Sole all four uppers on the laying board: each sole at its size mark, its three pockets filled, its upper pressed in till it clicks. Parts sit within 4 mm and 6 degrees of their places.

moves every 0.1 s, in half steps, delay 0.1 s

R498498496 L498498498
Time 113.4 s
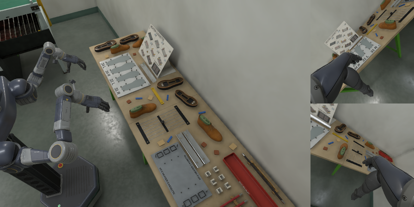C552 R407734429500600500597500525096t515488623i521606624m504606625r487607622l472604602e391702346 L344753534500600500403500475096t515512623i521394624m504394625r487393622l472396602e269758514

B502503501
B507509505
B513518510
B519528515
B525536518
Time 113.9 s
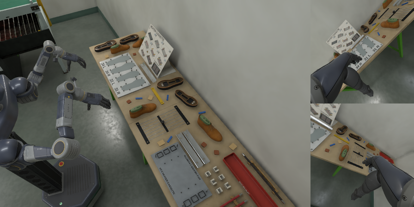C552 R408734436500600500596500527096t515488623i521606624m504606625r487607622l472604602e394702352 L344752540500600500404500473096t515512623i521394624m504394625r487393622l472396602e269758518

R498502510 B530542522
B533548525
B535552527
B537553528
B537554528
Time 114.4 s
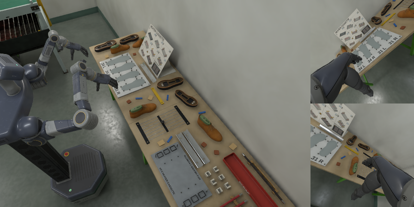C552 R414735477500600500593500536096t515488623i521606624m504606625r487607622l472604602e407702389 L340753575500600500407500464096t515512623i521394624m504394625r487393622l472396602e268758543

L498498496 B536553527
B534550526
B531545524
B527539521
B522532517
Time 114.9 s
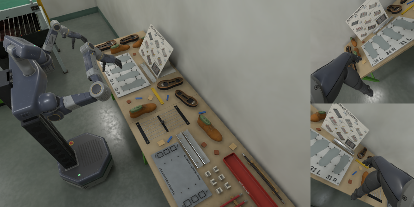C552 R415735521500600499589500545096t515488623i521606624m504606625r487607622l472604602e417702433 L333754611500600499410500455096t515512623i521394624m504394625r487393622l472396602e264758572

B517523513
B511514508
B505506503
B505505502
B511510506
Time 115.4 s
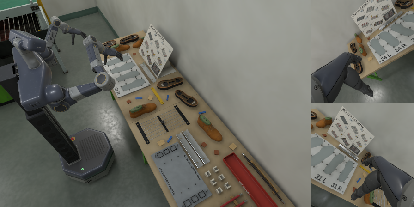C552 R415734536500600500588500548096t515488623i521606624m504606625r487607622l472604602e421702451 L329753623500600499412500452096t515512623i521394624m504394625r487393622l472396602e261758584

B520517512
B528525516
B535532519
B541537522
B545540525
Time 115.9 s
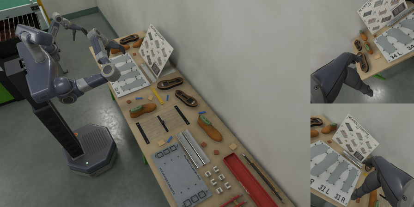C552 R418735559500600500585500552096t515488623i521606624m504606625r487607622l472604602e427702472 L327753641500600500415500448096t515512623i521394624m504394625r487393622l472396602e262758597

B547542527
B548543528
B548543528
B547542527
B545540525
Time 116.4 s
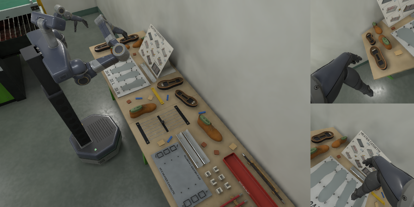C552 R419735603500600500579500561096t515488623i521606624m504606625r487607622l472604602e437702516 L321753675500600499421500439096t515512623i521394624m504394625r487393622l472396602e260758624

B541536523
B535531520
B528525516
B520518511
B512511507
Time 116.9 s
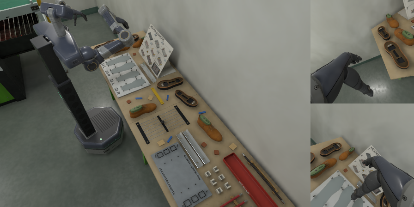C552 R417735636500600499574500567096t515488623i521606624m504606625r487607622l472604602e442702553 L313754701500600499426500433096t515512623i521394624m504394625r487393622l472396602e256758646

hold
hold
hold
hold
hold
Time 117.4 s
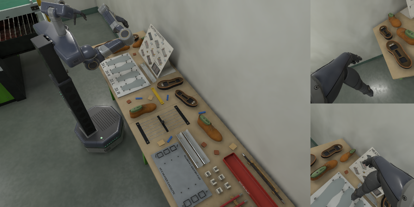C552 R417734638500600500574500567096t515488623i521606624m504606625r487607622l472604602e442702558 L312753702500600500426500433096t515512623i521394624m504394625r487393622l472396602e256758649

hold
hold
hold
hold
hold
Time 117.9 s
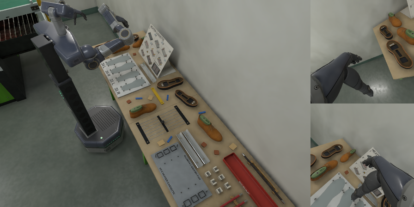C552 R417734639500600500574500567096t515488623i521606624m504606625r487607622l472604602e442702559 L312753703500600499426500433096t515512623i521394624m504394625r487393622l472396602e256758649

R522500478500512500500t500505501i500496501m500495500r500495500l500497502 L514510492500514500500t500496501i500504501m500505500r500505500l500503502
R548500458500526500500 L528526488500528500500
R574500436500538500500t500505501i500495501m500495500r500495500l500497502e520496448 L544538482500542500500t500496501i500505501m500505500r500505500l500503502
R590500422500548500500t500506501i500496501m500499500l500498501e522504442 L552544476500552500500t500493501i500504501m500501500r500503500l500502501
R596500416500552500500t500515502i500492501m500497500e524518444 L556548474502558500500t500483503i500509502m500503501
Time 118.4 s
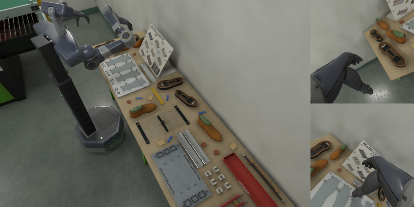C552 R429735629500600500587500549092t515494624i521600626m504601625r488601622l472601604e445702552 L319760700500600499412500453093t515508624i521400626m504399625r488399622l472399604e259762650

R596502416500552500500t500499500i500499500m500498500r500499500e522524446 L556550474502558500500t500494501i500503500m500502500
R594502416500550500500t500495499i500502499m500499500e518524448 L558552476500558500500t500505499i500498499m500501500
R594502416498550500500 L558552476500560500500
R584504426498546500500 L556550476500560500500
R550504456500528498500 L552546476500554500500
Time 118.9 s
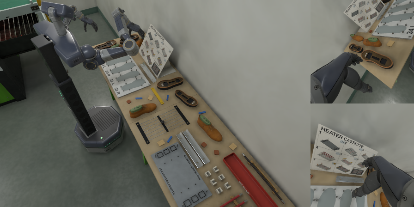C552 R455735607499600500600501503090t515495624i521599625m504599625r488600622l472600605e451707536 L335774694500600500400500507089t515505625i521401626m504401626r488400622l472400605e267767653

R514500484 L532528484500532498500
R498498498
L496498498500500500500
L496498498500500500500
hold
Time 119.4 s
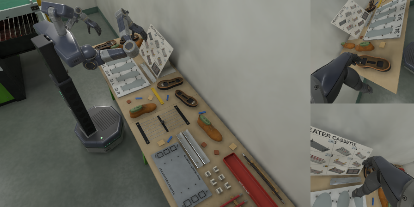C552 R459735604500600500600500495090t515494624i521599625m504599625r488600622l472600605e451708532 L341779692500600500404500527090t515506625i521401625m504401626r488400622l472400605e272769656

hold
hold
L500498498
R498498496
R498498494 L500496496
hold
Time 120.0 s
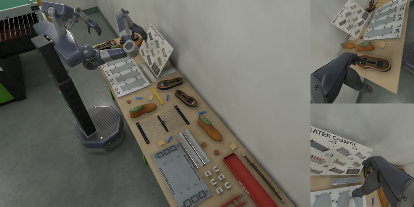C552 R459735604500600500600500496090t515494624i521599625m504599625r488600622l472600605e451708533 L341779692500600499404500527090t515506625i521401625m504401626r488400622l472400605e272769656

hold
hold
R510514474500502500500 L514514492500516500500
R524532446500506500500 L532530486502534500500e522496518
R540548420500508502500e504532420 L550544478502550500500e536494526
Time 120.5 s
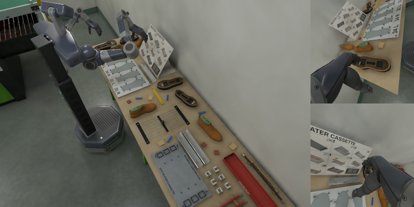C552 R460738600500600500600500495090t515494624i521599625m504599625r488600622l472600605e452709530 L343781691500600499406500535090t515506625i521401625m504401626r488400622l472400605e273769657

R548558404500510502500e496528400 L560552474500560500500e548492532
R550562398500512500500e484520390 L562556472500564500500e548478540
R550564398500512500500e472504390 L558554476502562500500e552476540
R550562398500512500500e464502396 L546544482502550500500e554484530
R550562400500514500500e464516410 L534532486500536500500
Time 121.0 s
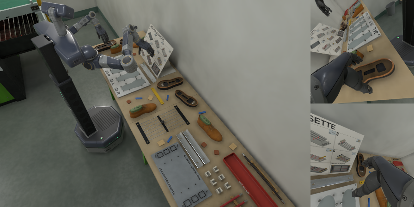C552 R474754574499600500599501484090t515494624i521599625m504599625r488600622l472600605e449715503 L359796685499600500439499579090t515506625i521401625m504401626r488400622l472400605e285765665

R554564404500518500500e468532428 L516516490500520498500
R560566408500522500500e472540444 L504504496
R570566420498532498500e488540474
R578566436498544498500e506536504
R580560466500554498500e528528544
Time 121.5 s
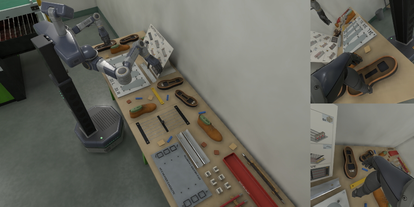C552 R491772550499600500593501462090t515494624i521599625m504599625r488600622l472600605e441723485 L362799683500600500449500586090t515506625i521401625m504401626r488400622l472400605e290764668

R580552492500562500500e544524576
R580542508498566500500
R576538514498564498500
R566540514498558498500
R556544510500550498500
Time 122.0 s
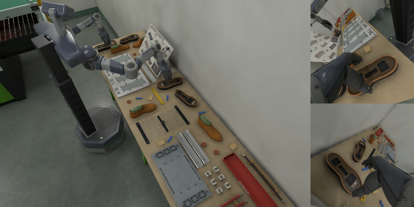C552 R513786549499600500557501418090t515494624i521599625m504599625r488600622l472600605e450730505 L363799684500600500449500586090t515506625i521401625m504401626r488400622l472400605e290765668

R544546508500540498500
R526552506500526498500
R510546504500512498500e500518542
R500524502
R498504500
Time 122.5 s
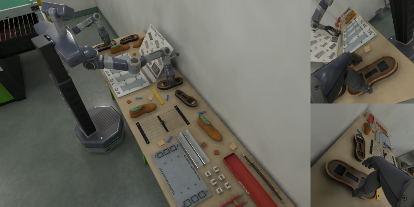C552 R522799550499600500534500406090t515494624i521599625m504599625r488600622l472600605e453737525 L362799684500600500449500586090t515506625i521401625m504401626r488400622l472400605e290765668

hold
hold
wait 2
R498498502
hold
L498500500
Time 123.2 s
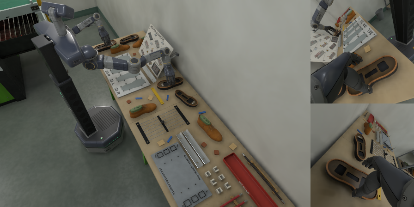C552 R522799550499600500534500406090t515494624i521599625m504599625r488600622l472600605e453737525 L362799684500600500449500586090t515506625i521401625m504401626r488400622l472400605e290765668

hold
hold
R490522498t500498500i500502500m500502500r500502500l500501499 L498524498
R484544496500500498500 L498546496
R488550496 L498552496
R496544496l501499501 L498544498
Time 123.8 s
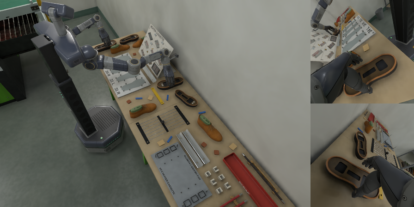C552 R520804551500600500534500406094t515492624i521601625m504601625r488601622l472600604e453740524 L362804683500600500449500586090t515506625i521401625m504401626r488400622l472400605e290767666

R496526498 L498526500
Rl500499501
R498498500l500501500
Rt500505500i500495500m500496500r500496500l500497501 Lt500496500i500504500m500504500r500504500
Ri500494500m500495500r500495500l500496502 Lt500495500i500505500r500505500l500501501
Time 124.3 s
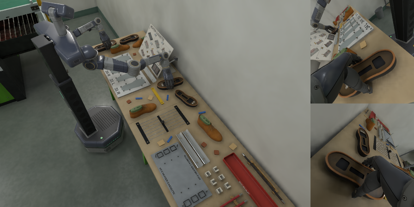C552 R520810550500600500534500406094t515492624i521601625m504601625r488602622l472600605e452743525 L362810684500600500449500586090t515506625i521401625m504401626r488400622l472400605e291769665

Rt500505500i500495500m500495500r500495500l500495502 Li500505500m500505500r500505500
Rt500505500i500495500m500495500r500495500l499499500 Lt500496500i500504500m500505500r500505500l500502501
Rt500505500i500495500m500495500r500495500l500501500 Lt500496500i500505500m500505500r500505500l500504502
Rt499500500i500495500m500495500r500495500l500502499 Lt500501500i500505500m500505500r500499500l500505502
Rt500502500i500499500m500499500r500499500l500494502 Li500505500m500499500r500499500
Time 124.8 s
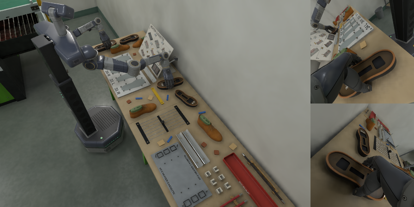C552 R520810550500600500534500406080t515498624i521592625m504594625r488595622l472595607e452743525 L362810683500600500449500586078t516501624i521409625m504407625r488406621l472403606e291769665

Rt500509501i500498500r500499500 Lt500493501i500501500m500500499r500501500l500506502
Rt500517501i500495501m500499500r500499500l500495502 Lt500484501i500503501m500502500
Rt500520501i500492501m500496500r500498500l501498501 Lt500479501i500505501m500504500r500503500
Rt499518501 Lt500482500i500507500l501504501
Rt499517500i500491500m500495500r500497500l501495501 Lt499484500m500504500r500503500
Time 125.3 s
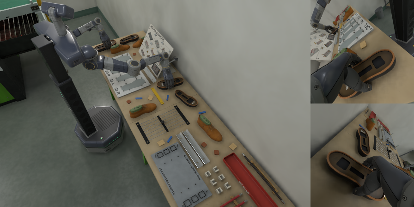C552 R520810550500600500534500406076t516501625i521591626m504593625r487594621l472592608e452743525 L362810684500600500449500586074t516499625i521410626m504409625r488407621l471408608e291769665

Ri500491500l500496501 Li500507500l501504501
Rt499515500r500497500 Lt498486500i500507500r500503500
Rr500497500 Ll501503501
Lt498485500i500509500m500505500r500503500l501504501
Rt498515500i500490500m500495500r501497500l501497501 Lt498485499l501503501
R498496498 L498494498r500503500
R498478498 L498474498
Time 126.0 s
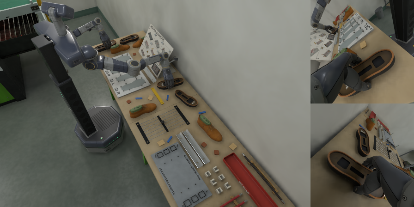C552 R520810550500600500534500406068t516505625i521587626m504589626r488590621l472589609e452743525 L362810683500600500449500586067t516494625i521414626m504412625r488411621l472411609e291769665

R496456498 L496450502500500500500r500503500e500474516
R494442494t500515499r500497500l500499500 L488434514e500464522
R490432490 L480428528e494448528
R486418484 L474438538t499485499i500510499m500506499r500503500l501501500e492442530
R482408480 L472456542e496452522
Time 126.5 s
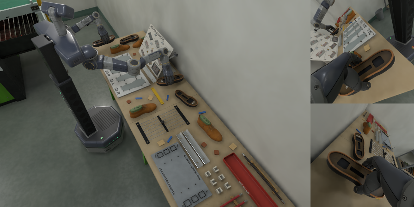C552 R519797549500600500534500406065t515507625i521586626m504588626r488589621l473589609e453738521 L360796688500600500449500586064t515493625i521414626m504413625r487412621l472411609e289762669

R484420482 L482476526
R488442488i500491499m500496499r500497500l500498501
R492472494t500515499i500489499m500494499
R496490496
Rt501515499r500497500l499501500
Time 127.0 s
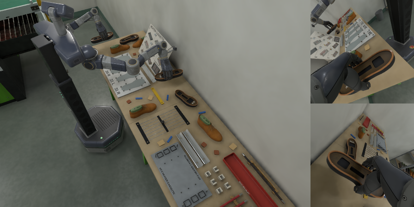C552 R516782546500600500534500406063t515507625i521585625m504587625r488588621l473588610e453730514 L357792693500600500449500586062t515492625i521416625m504414625r487413621l473412609e288756671

hold
hold
hold
Rl501501500 Lt501486499r500503500l500501500
L496498498t501484499i500510500m500506500
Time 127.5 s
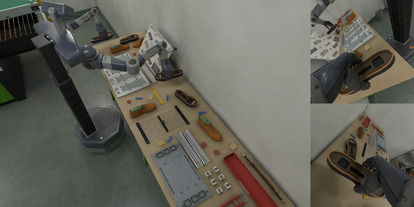C552 R516782546500600500534500406062t515508625i521584625m504586625r488587621l472589609e453730514 L357792692500600500449500586061t515492625i521416625m504415625r487413621l473412609e288756671

R498500498
hold
hold
R498496498
B500502497
B500507487
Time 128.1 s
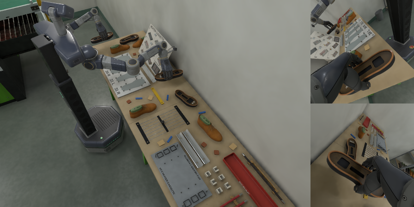C552 R516782546500600500534500406062t515508625i521584625m504586625r488587621l473588609e453730514 L356792692500600500449500586060t515491625i521418626m504416625r487414622l473413609e288756671

B501514473
B502520458
B502526447
B502531438
B503534432
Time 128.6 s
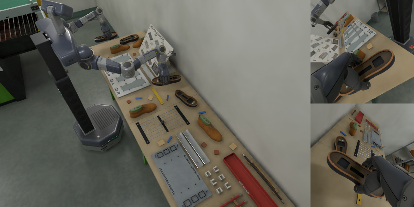C552 R509782530500600500523500403062t515508625i521584625m504586625r488587621l473588609e442730506 L368792695500600500460500591059t515491625i521418626m504416625r487414622l473413609e297756682

B503536428
Lt502484498r500502500l500501500 B503536428
B503535431
B503532436
B503527444
